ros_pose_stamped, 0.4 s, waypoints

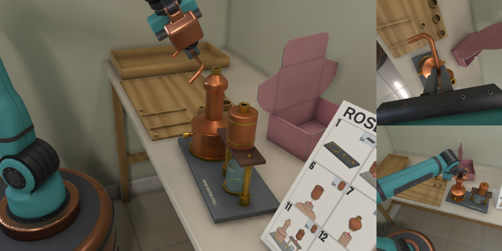R 529 -197 262, 48 8 -88, 88 -1 48, 9. Camera 324 -1004 531, 21 84 -49, 97 -23 2
pose: {position: {x: 0.5288, y: -0.1974, z: 0.2621}, orientation: {x: 0.682, y: 0.688, z: 0.202, w: 0.147}}
gripper: {position: 0.0087}

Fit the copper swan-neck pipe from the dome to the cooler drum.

pose: {position: {x: 0.5573, y: -0.2841, z: 0.3080}, orientation: {x: 0.621, y: 0.618, z: 0.372, w: 0.308}}
gripper: {position: 0.0002}
